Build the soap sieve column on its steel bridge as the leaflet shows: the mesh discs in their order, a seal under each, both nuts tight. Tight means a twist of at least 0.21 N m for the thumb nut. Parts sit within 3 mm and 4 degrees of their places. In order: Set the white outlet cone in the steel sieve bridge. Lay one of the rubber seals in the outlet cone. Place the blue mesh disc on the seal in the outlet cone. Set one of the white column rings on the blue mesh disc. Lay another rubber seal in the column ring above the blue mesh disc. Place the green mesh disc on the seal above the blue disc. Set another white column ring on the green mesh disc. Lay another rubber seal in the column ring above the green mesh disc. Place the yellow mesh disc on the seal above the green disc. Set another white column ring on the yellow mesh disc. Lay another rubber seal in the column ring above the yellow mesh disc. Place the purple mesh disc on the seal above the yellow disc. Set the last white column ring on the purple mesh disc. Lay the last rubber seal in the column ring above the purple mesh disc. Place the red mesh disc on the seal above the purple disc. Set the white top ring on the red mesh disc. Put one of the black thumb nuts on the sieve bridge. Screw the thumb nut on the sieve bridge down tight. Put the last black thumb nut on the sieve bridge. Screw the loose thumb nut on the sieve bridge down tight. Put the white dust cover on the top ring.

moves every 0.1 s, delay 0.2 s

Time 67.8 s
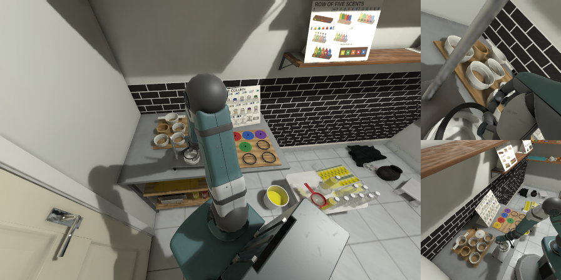C549 R465676383497599510462489592000t520537606i520552608m507545563e494546320 E461549

R503500500506499501500
R502500501506500501500
R501500500505500501500
R501500500503500501500
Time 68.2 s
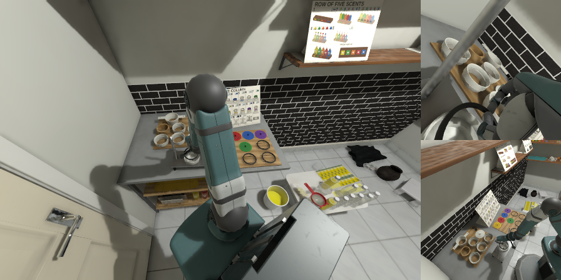C549 R466676384495598519461481590000t520537606i520552608m507545563e494547321 E461549

hold
R500500500
hold
hold
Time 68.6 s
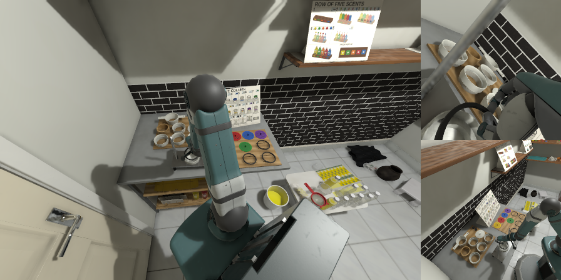C549 R466676384494597524461476589000t520537606i520552608m507545563e493547322 E461549

hold
hold
R500501500
hold
Rt500507497i501492495
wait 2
R499504500502499500500
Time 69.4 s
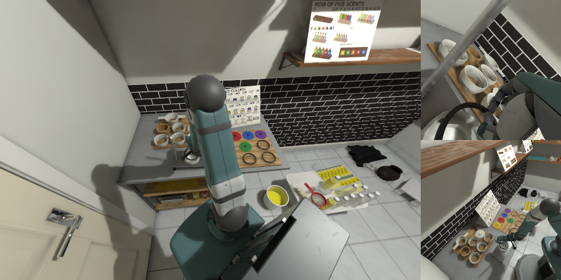C549 R466676384494597524461476589000t520537606i520552608m507545563e493548323 E461549

R499509500503499500500
R499513500502499500500
R500514500
R500513499
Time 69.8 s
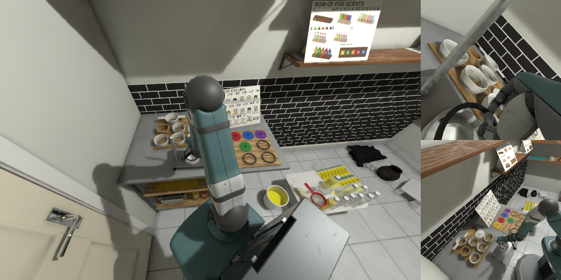C549 R466678384494596526460474588000t520537606i519552608m507545563e492549325 E461549

R500511498
R500507498
hold
hold
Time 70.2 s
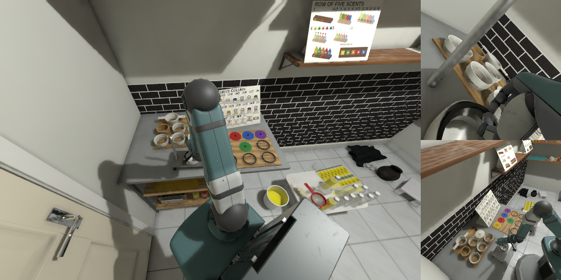C549 R466683384494596527460473588000t520537606i519552608m507545563e490554330 E461549

R500500500
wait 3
Rt500504498i501496498
Rt500501500i500499500
Rt500498500i500502500
Rt500496500i499504500
Rt500493499i499510499m500500502
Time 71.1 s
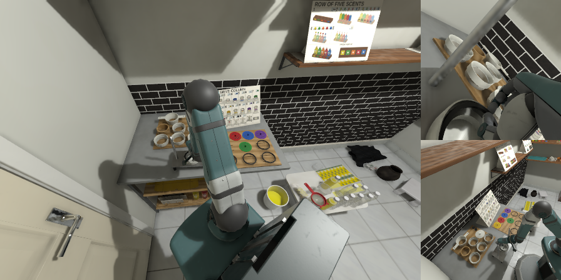C549 R465683384493596527460473588000t519536607i519552608m507545563e490554330 E461549

Rt499493500i499510500m500499506
Rt499498500i499508500
Ri500502501m500500506
R500497500t499502500m500500506
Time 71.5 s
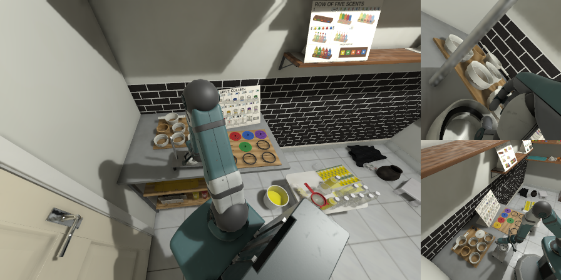C549 R465684384494596526460473588008t519530606i518562607m507544566e490554330 E461549

R500491500i500499500
R500486500
R500483500m500500502
R500486500
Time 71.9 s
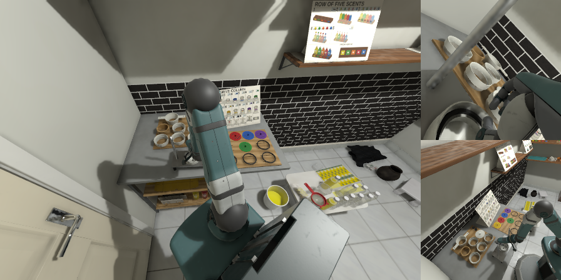C549 R465681384494596526460473588007t518531606i518563608m507544573e491553329 E461549

R500492500
hold
hold
R500489502499500499500t499496500i499504500
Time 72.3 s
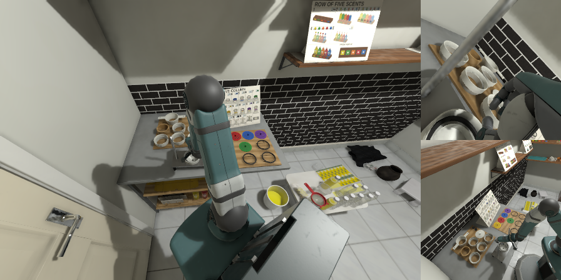C549 R465676384494596526460473588007t518532606i518563608m507543574e493548324 E461549

R499478506497500499500
R499469516494502498500
R503466527490504497500i500501500
R516472534489507497500
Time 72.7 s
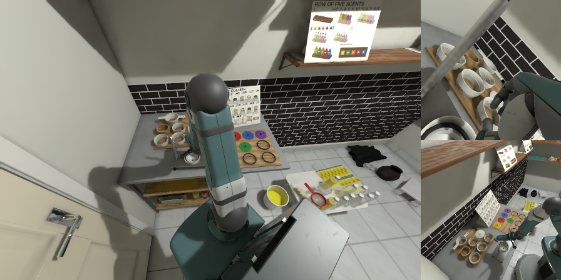C549 R465670385495597523460477589011t517528606i517566608m507544574e494545319 E461549

R530481537491510497500
R541492534494511498500
R547499529496512499500
R551505525498513500500
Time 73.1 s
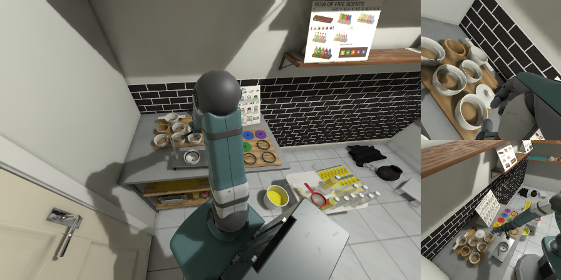C549 R474660399500600510470491595012t517528606i517566608m507544575e500541314 E461549

R553508522499512500500
R554511520500512500500
R554511519501512500500
R555511517501512500500
